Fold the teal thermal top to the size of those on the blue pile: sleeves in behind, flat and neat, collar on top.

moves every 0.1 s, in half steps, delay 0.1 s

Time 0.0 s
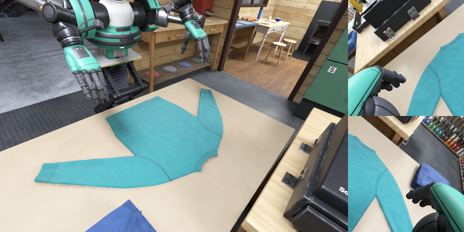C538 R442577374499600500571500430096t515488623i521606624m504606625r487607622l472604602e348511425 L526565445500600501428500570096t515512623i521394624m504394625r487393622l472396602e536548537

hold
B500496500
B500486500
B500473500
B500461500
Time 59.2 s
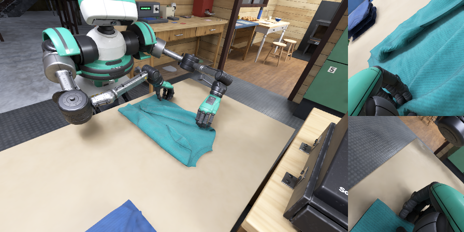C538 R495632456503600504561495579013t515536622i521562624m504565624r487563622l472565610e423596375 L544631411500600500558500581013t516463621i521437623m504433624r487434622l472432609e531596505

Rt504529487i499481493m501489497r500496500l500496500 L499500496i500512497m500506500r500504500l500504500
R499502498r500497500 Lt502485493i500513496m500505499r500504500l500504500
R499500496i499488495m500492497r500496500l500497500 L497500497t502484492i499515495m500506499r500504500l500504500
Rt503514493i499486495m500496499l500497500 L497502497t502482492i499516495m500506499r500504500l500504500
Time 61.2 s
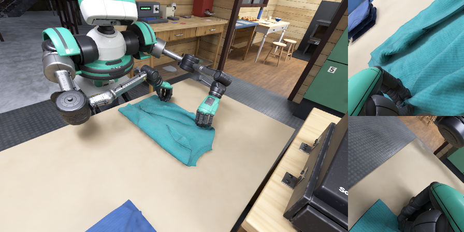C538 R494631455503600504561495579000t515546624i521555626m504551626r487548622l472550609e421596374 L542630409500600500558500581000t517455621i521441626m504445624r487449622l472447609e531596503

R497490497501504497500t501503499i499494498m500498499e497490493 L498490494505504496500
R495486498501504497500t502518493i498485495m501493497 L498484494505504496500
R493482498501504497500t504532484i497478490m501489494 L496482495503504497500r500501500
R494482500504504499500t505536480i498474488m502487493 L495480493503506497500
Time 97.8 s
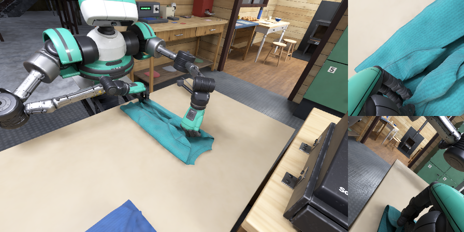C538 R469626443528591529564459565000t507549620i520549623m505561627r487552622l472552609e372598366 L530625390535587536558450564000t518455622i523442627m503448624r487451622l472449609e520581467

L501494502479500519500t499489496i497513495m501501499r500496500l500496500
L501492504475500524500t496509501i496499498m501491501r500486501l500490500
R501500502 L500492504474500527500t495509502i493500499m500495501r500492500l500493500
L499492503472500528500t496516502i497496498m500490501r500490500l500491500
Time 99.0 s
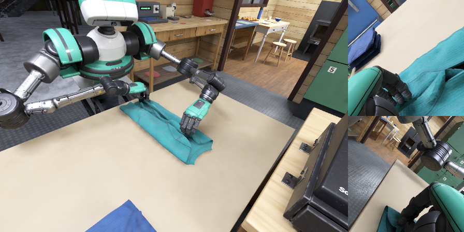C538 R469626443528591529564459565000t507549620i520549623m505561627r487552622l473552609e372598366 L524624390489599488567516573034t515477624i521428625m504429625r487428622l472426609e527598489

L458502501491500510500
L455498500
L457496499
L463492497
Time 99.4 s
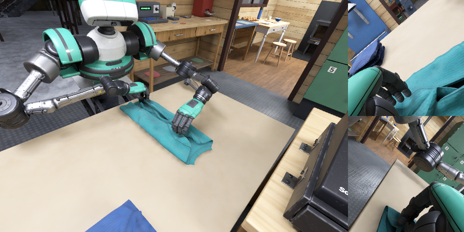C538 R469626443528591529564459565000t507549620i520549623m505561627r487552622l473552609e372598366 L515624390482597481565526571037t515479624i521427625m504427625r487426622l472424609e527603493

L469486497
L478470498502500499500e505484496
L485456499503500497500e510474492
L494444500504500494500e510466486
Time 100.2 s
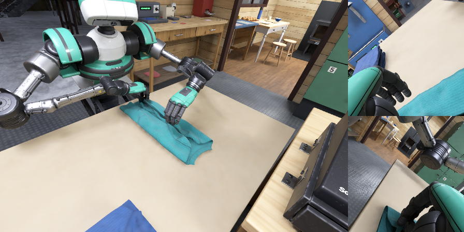C538 R469626443528591529564459565000t507549620i520549623m505561627r487552622l473552609e372598366 L508611390486598485566521572037t515479624i521427625m504427625r487426622l472424609e528596490

hold
hold
hold
L502500499502500499500t500503500i500497500m500497500r500497500l500497500
L506502498i500498500m500498500r500498500l500498500
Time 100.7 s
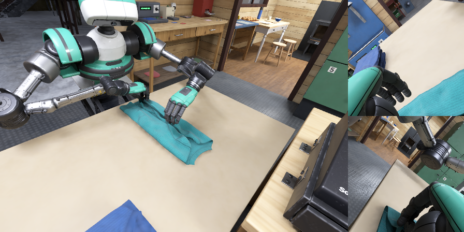C538 R469626443528591529564459565000t507549620i520549623m505561627r487552622l473552609e372598366 L508611390486598485566521572037t515479624i521427625m504427625r487426622l472424609e528596490

L509502495503502497500t500506500i500495500m500495500r500495500l500495500
L509504495505502496500t500502500i500499500m500498500r500498500l500498500
L509506495504502494500t500506500i500494500m500494500r500494500l500494500
L511510494504500494500t500502500i500498500m500498500r500498500l500498500
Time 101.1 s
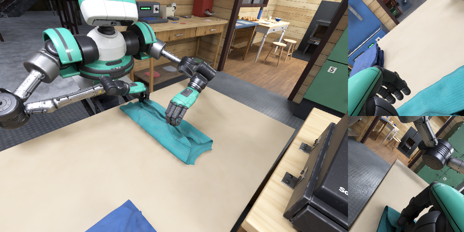C538 R469626443528591529564459565000t507549620i520549623m505561627r487552622l473552609e372598366 L510612389487598488567517572046t515484624i521423625m504423625r487422622l472420609e528595488

L512512493504500494500t500507500i500493500m500493500r500493500l500494500
L512516493506502493500t500502500i500499500m500499500r500499500l500499500
L511520494506502493500t500507500i500494500m500494500r500494500l500494500
L511522494506502493500i500495500m500495500r500495500l501498500
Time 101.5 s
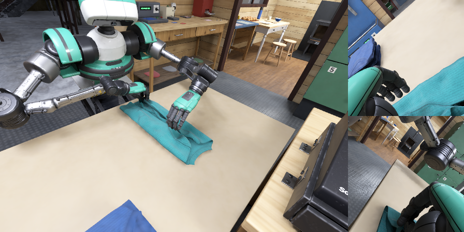C538 R469626443528591529564459565000t507549620i520549623m505561627r487552622l473552609e372598366 L513615387492599492568512572056t515489625i521418625m504418625r487417622l472415610e527594486

L511522494504500494500l501498500
L509524495504500494500l501499499
L507528495505500496500
L505528496505502496500l499496499
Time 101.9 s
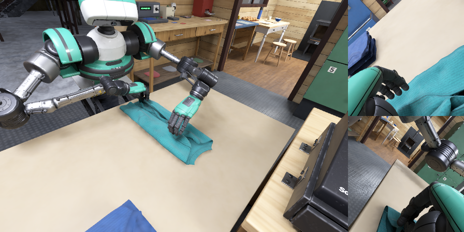C538 R469626443528591529564459565000t507549620i520549623m505561627r487552622l473552609e372598366 L515620386496600495569506572066t515493625i521413625m504413625r487412622l473414610e526594484

L503528497504502494500
L502526499504502494500
L500524500505500496500
L500520500503500497500
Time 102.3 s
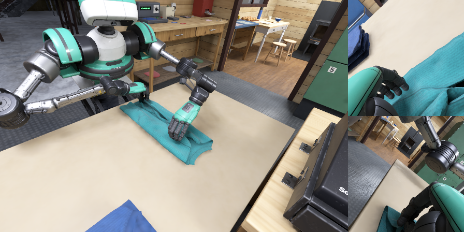C538 R469626443528591529564459565000t507549620i520549623m505561627r487552622l473552609e372598366 L516625386499600499570502571066t515494625i521413625m504413625r487412622l472410609e525595482

L500512500
L500504500
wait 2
L500500500
L499502498
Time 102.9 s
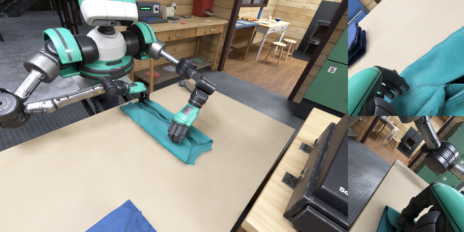C538 R469626443528591529564459565000t507549620i520549623m505561627r487552622l473552609e372598366 L516628386500600500570500571066t515494625i521413625m504413625r487412622l472410609e525595482

L497504499
L498504501t500503500i500497500m500497500r500497500l500498499
R501498502 L498502501
R501498504 L500500500
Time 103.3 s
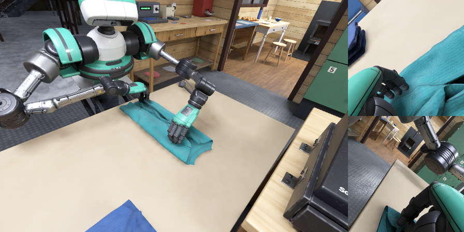C538 R469626443528591529564459565000t507549620i520549623m505561627r487552622l473552609e372598366 L516629386500600500570500571068t515495625i521411625m504411625r487411622l473410609e525596482

R503500503 Lt500503500i500497500m500497500r500497500l500495498
R503500503 Lt500503500
R504500505 Lt500505500i500496500m500496500r500496500l499493498
R504500505 Lt500503500
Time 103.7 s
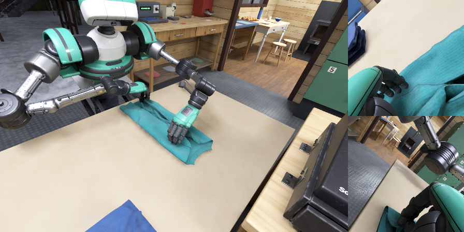C538 R470626444528591529564459565000t507549620i520549623m505561627r487552622l473552609e373598366 L516629386500600500570500571075t515498625i522408625m504408625r487407622l473409608e525596482

R505500507 Lt500505500i499495500m500495500r500496500l499494498
R505500507 Lt500503500i499497500m500497500
R505498507 Lt500505500i500495500m500495500r500495500l500496498
R504500505
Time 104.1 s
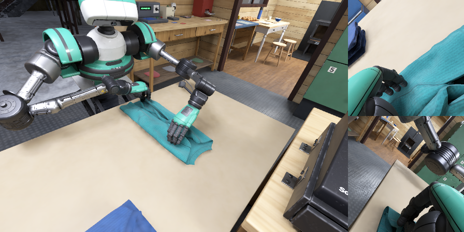C538 R471626445528591529564459565000t507549620i520549623m505561627r487552622l473552609e375599366 L516629386500600500570500571085t515503625i521403625m504403625r487403622l472403606e525596481

R504500505 Lt500504500i500496500m500495500r500495500l500495498
R504500505
R504498505 Lt501504499i500496500m500496500r500496500l499495498
R504500505
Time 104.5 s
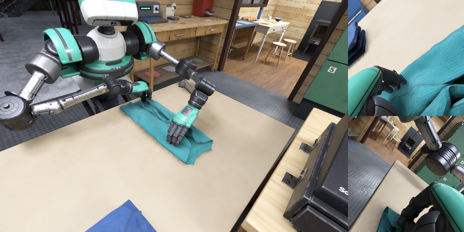C538 R472626446528591529564459565000t507549620i520549623m505561627r487552622l473552609e376600366 L516629386500600500570500571094t515507624i521398625m504398625r487398622l472399604e525596481

R503500503 Lt500505499i500497499m500496500r501496500l500497498
R501500504 Li500498499
hold
hold
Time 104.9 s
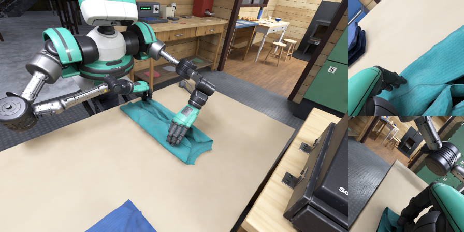C538 R472626446528591529564459565000t507549620i520549623m505561627r487552622l473552609e377601366 L516629386500600500570500571096t515512623i521398625m503394625r488394622l473398604e525596481

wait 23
L500492500
L500484500t500498501i500498500m501502500r500502500l499498499
L501476502
L501476504t500495501i500501500l499501501
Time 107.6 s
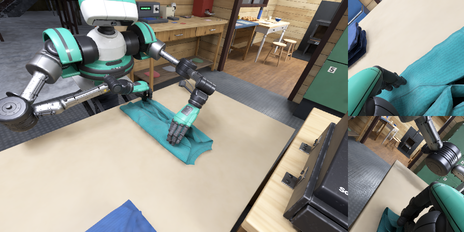C538 R472626447528591529564459565000t507549620i520549623m505561627r487552622l473552609e378601366 L516627386500600500570500571096t515512623i521398625m504394625r488394622l473398604e525595481

L505480507t500498501r500505500l500503502
L507486508t500490502i500506501m500503500r500508500l500505503
L510494509t500498501i500502500m500502500r499500500l500501500
L510498509t500493500i500507500m500507500r499503500l500503502
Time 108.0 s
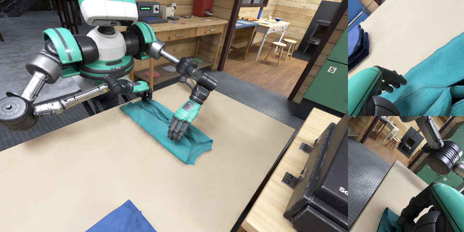C538 R472626447528591529564459565000t507549620i520549623m505561627r487552622l473552609e378601366 L517623387500600500570500571094t515507624i521400626m504396625r488400622l472401605e526594482

L508504510t500493500i500503500m500511500r500504500
L505508509t500493499i500504500m500511500r500509499l500506503
L504514505t500499499i500503500m500505500r500504500e505500507
L501520502t500498500m500503500r500504500l500501501
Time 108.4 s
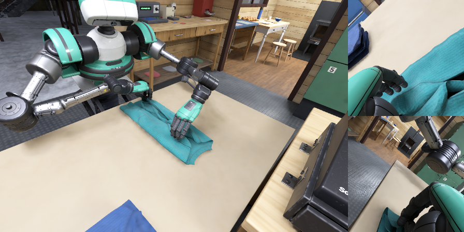C538 R472626447528591529564459565000t507549620i520549623m505561627r487552622l473552609e378601366 L518624388500600500570500572077t515498625i521405626m504407625r488405622l472404607e526594483

L501522502t500499500i500503500r500503500l501502501
L500522500t500495500i500501500r500506500l501504501
L500516500t501485500i500505501m500504500
L498512501t501474498i500512500m500507499r500504500l500503501
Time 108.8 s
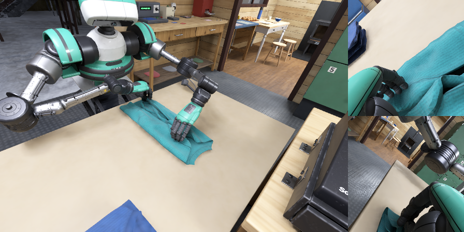C538 R472626447528591529564459565000t507549620i520549623m505561627r487552622l473552609e378601366 L519628389500600500570500571072t515496625i521409626m504410625r487410622l473409608e526595484

L500506500i500512500m500508499r500504500l500502500
Lt500488498i500509499m500508499r500507500l500506500
Lt500496499i500508499m500509500r500511500l500511500
Lt500501500m500508500r500512500l499512500
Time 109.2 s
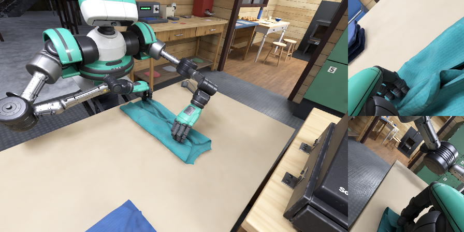C538 R472626447528591529564459565000t507549620i520549623m505561627r487552622l473552609e378601366 L519630389500600500570500571039t516473623i521419626m505418624r487416622l473414609e526596484

Lt500503501r500509500
Lt499503501m499504501r500507500l500506500
Lt499503501l500504500
Lr500503500
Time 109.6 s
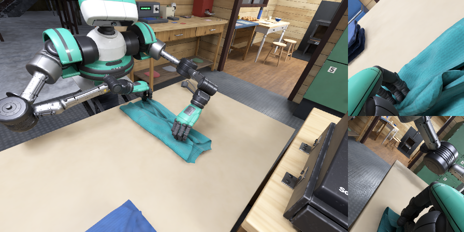C538 R472626447528591529564459565000t507549620i520549623m505561627r487552622l473552609e378601366 L519630389500600500570500571034t516474624i521424625m504426625r487428622l472426609e526596484

Lm500501500r500502500l500502500
L500502500t500506500i500497500m500496500r500496500l500496501
L497502499t500505500i501500500m500498500r500496500l500496500
L497502497t500511500i500495500m500492500r500489500l501490500
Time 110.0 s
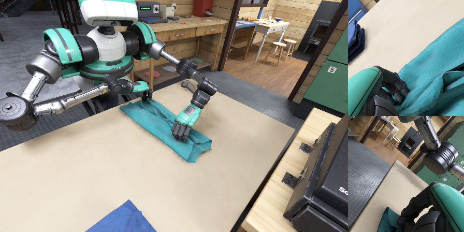C538 R472626447528591529564459565000t507549620i520549623m505561627r487552622l473552609e378601366 L519630389500600500570500571038t515478624i521424625m504426625r487428622l472426610e526596484

L497502497t499505500i500499500m500498500r500495500l500495499
L497502497t499510500i500493500m500492500r500492500l500491500
L496502495t499505500i500497500m500496500r500498500l500498500
L494500496t500511500i500491500m500490500r500493500l500493500
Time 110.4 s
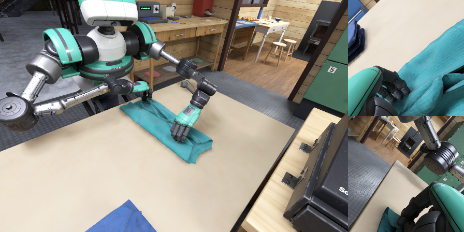C538 R472626447528591529564459565000t507549620i520549623m505561627r487552622l473552609e378601366 L518630388500600500570500571051t515486624i521420625m504421625r487420622l472417610e526596484

L494500496t500506500i500496500m500495500r500498500l500499500
Lt500511500i500491500m500490500r500493500l500494499
L497502497t500506500i500494500r500497500l500498500
L497502497t500511500i500489500m501489500r500492500l500493498
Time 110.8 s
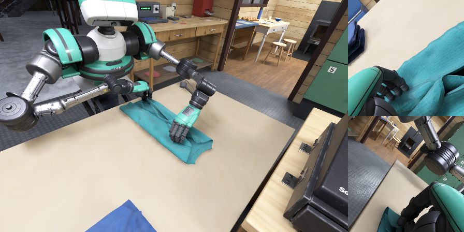C538 R472626447528591529564459565000t507549620i520549623m505561627r487552622l473552609e378601366 L517630387500600500570500572068t515495624i521413625m504412625r487414622l472413609e526596483

L496500495r500496500l501498499
L496500495t501512499i500488499m500494500r500491500l500493497
L497500497t501509498i500492499m500498500l500493497
L497500499t501513497i500494500m499495500r500489500l499491496
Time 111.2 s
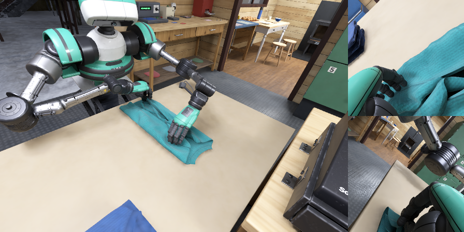C538 R472626447528591529564459565000t507549620i520549623m505561627r487552622l473552609e378601366 L516630386500600500570500571089t515506624i521400625m504403625r487406622l473409609e525596482

L497500499t500513496i500496500m500492500r500491500l499489495
Lr500492499
L499500498t500504498l499492496
Lt500496502
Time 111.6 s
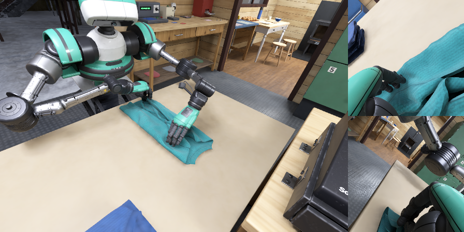C538 R472626447528591529564459565000t507549620i520549623m505561627r487552622l473552609e378601366 L516630386500600500570500571096t515519620i521395625m504396625r487396622l472398604e525596482

Lt500493503r500499500
Lt500493503
hold
Lt500496501
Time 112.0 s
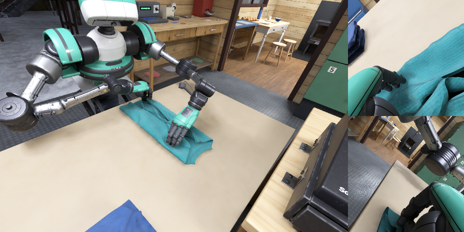C538 R472626447528591529564459565000t507549620i520549623m505561627r487552622l473552609e378601366 L516630386500600500570500571096t515513623i521396625m504395625r487394621l472397603e525596482

hold
R501498502495500504500t511521489i500489495m500487494l500501500 L500494500
R501498502487500511500t509508497i500497498m500491496r500503500l500504500 L500484500500498500500
R503496501479500519500t508490503i500509502m500498498r500508500l500507500 L500476500500496500500t499499500
R500494500476500522500t507482504i499514502m500501498r500511500l500510500 L501470502500494500500t500501500
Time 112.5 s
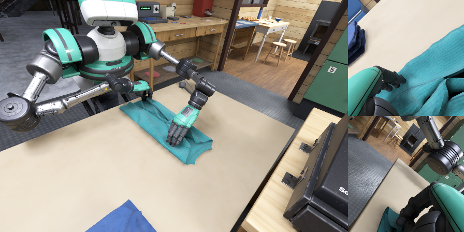C538 R472626447525593526565464567000t508549620i522548623m504561627r487552622l473553609e380601366 L516629386500600500570500572096t515510623i521396625m504395625r487394621l472397603e525596482

R499494498474500523500t509482505i500514503m500499498r500507500l500506500 L503466503500492500500
R497496499474500523500t508480503i500515501m499506499r500508500l500509500e569470495 L503464503500492500500t500501500
R497496499475500524500t502493501i500506500m500503500r500504500l500505500 L503464503500492500500
R497496497475502524500t499494500i500506500m500507500r500507500l500508500 L506466504500492500500
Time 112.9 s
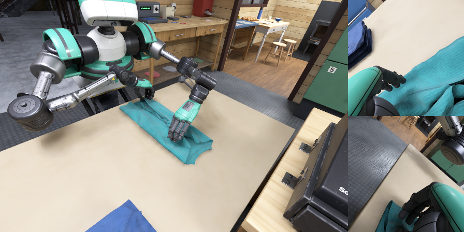C538 R472626446510599509569487571016t516531624i521563625m504561625r487562622l473563609e394596365 L517622386500600500566500575096t515511623i521396625m504395625r487394621l472397603e526593482

R496496495474500523500i500502500 L508466505500492500500
R495498491476500522500 L511468507500492500500
R491498488481500518500 L514470508500492500500
R487498483487500511500 L517472511501490502500
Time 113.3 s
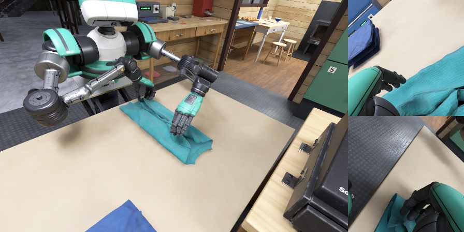C538 R470625444493599492570511571028t515525624i521569625m504568625r487569622l473570609e407590365 L518616387500600500562500579096t515511623i521396625m504395625r487394621l472397603e527591483

R486498480494500507500 L519474512500490500500e509482512
R485498478497500503500 L521478511500492500500
R486494480 L524482512500492500500
R487488482 L525488514500492500500
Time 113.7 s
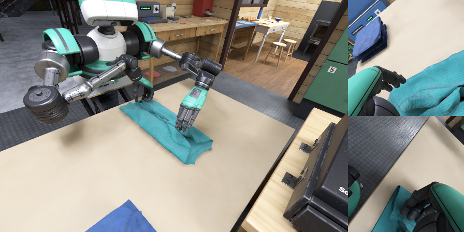C538 R467625440487598486569519570028t515525624i521569625m504568625r487569622l473571609e406588365 L522610389500600500556500583096t515511623i521396625m504395625r487394621l472397603e529588486

R490476485 L526488513500492500500
R492462486502500499500 L526490513500494500500
R496450489505500496500 L524492512500494500500
R498444490506500493500 L521494511500494500500
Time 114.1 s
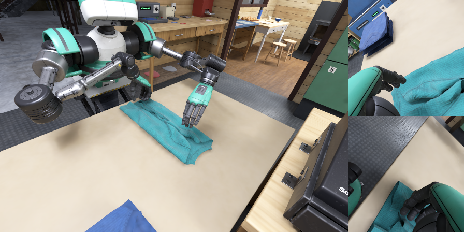C538 R465620437487598487569519570028t515525624i521569625m504568625r487569622l473571609e402586363 L528608392500600500552500586096t515511623i521396625m504395625r487394621l472397603e530587488

R500454494 L518496508
R501476497
R502494499502500499500
hold
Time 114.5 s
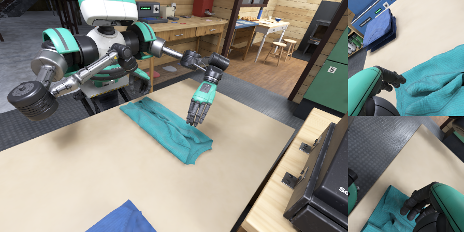C538 R465611435490599489569514571028t515525624i521569625m504568625r487569622l473571609e401583363 L531607393500600500549500587096t515511623i521396625m504395625r487394621l472397603e531587490

R498500501500500500500
hold
R499498498t500499500i500501500m500502500r500501500l500502500 Lt500498501i500502501m500502500r500503500l500501501
R500496483500504500500 L504500500500496500500t500494501i500503501
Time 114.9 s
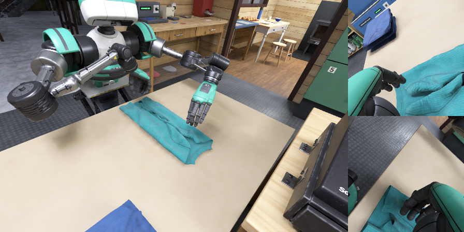C538 R465611435490599490569514571028t515525624i521569625m504568625r487569622l473571609e400583363 L531607393500600500549500587096t515511623i521396625m504395625r487394621l472397603e531587490

R500492466502510499500t500497500i500502500m500503500r500503500l500503500 L510498498500492500500t500498500m500502500
R499490453502514499500t500496500i500503500m500503500r500503500l500503500 L514498497501488502500t500497500i500502500r500504500l500503501
R502490448502516499500t500497500 L514498497501488502500t500489502i500505501m500504500r500506500l500505502
R504490443501518497500t500495500i500505500m500504500r500504500l500504500 L516498496501488502500t500496500i500500499m500503500r500502500l500499499
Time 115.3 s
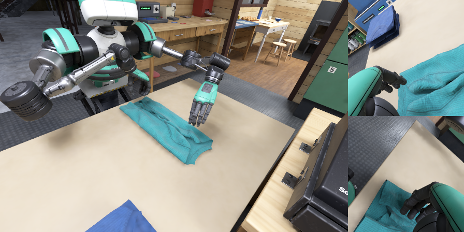C538 R465610429490599491573513567033t515523624i521571625m504571625r487572622l473574609e395583362 L533607393499600500545500589095t515507624i521399626m504397625r487398621l472399604e531587490

R509490439503518497500t500498500i500503500m500502500r500503500l500502500 L518498496501486502500t500495500i500504499m500505500r500505500l500501501
R516488434503518497500t500494500i500506500m500505500r500506500l500506500 L518500496501484502500i500503499m500505500r500505500l500505503
R521490432504520499500t500496500i500504500l500504500e470490499 L519500495499484503500t500496500i500505500m500508500l500506503
R526490428502522499500 L519502493499484503500t500495500i500506500m500505500r500505500l501506503
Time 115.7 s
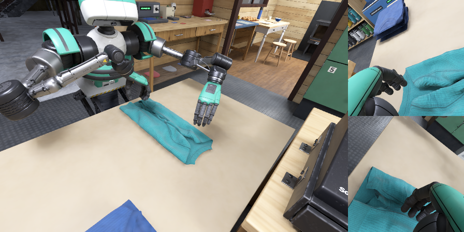C538 R467608417491599494581511557041t515519624i521575625m504575625r487576622l473577609e386583361 L536607392498600500536501593083t515501624i521404625m504402625r487404621l472401605e531586490

R530490427501524497500 L519502493501482502500t500495500i500506500m500507500r500505500l500504502
R536492425503524497500 L516502492501482502500t500496500i500506500m500505500r500505500l500505501
R542494424503524497500 L517500489499482503500t500495500i500506500m500507500r500505500
R548496424503524497500 L517504489499482503500i500506500r500505500l500505500
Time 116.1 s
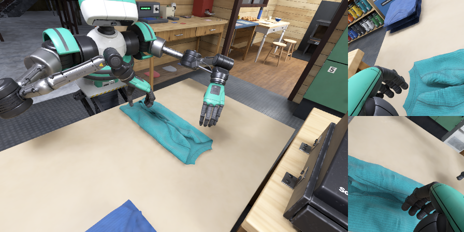C538 R473606402492600498590508543047t515516624i521578625m504578625r487579622l473580609e382581361 L540608391496600500524501597070t515495624i521410625m504410625r487410621l472410609e531586490

R553498426503524497500 L515506490501480502500t500493500i500506500m500507500r500505500l500504499
R556500428503526497500e525496499 L513506489501480502500t500496500i500506500r500505500l499504499
R559500429501526497500e530494499 L513504489501480502500t500496500i500505500m500505500r500505500e501494497
R560500432501526497500e535496502 L513506489501480502500t500496500i500504500m500504500r500505500
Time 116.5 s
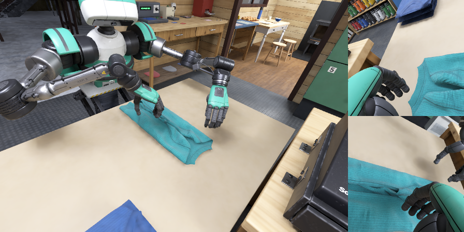C538 R483606386493600502596506527047t515516624i521578625m504578625r487579622l473580609e386582361 L543609388494600499510501599057t515489624i521418625m504417625r487416621l473418610e531586489

R561502436503526497500e540500504 L513506489499480503500t500498500i500501500m500501500
R563506442503526497500e540500504 L508508488499480503500t500488499i500506500m500503500
R563510446502526495500 L508510488499480503500t500499500i500501500m500501500
R561510451500526496500 L507508489501482502500t500493499i500504500m500503500
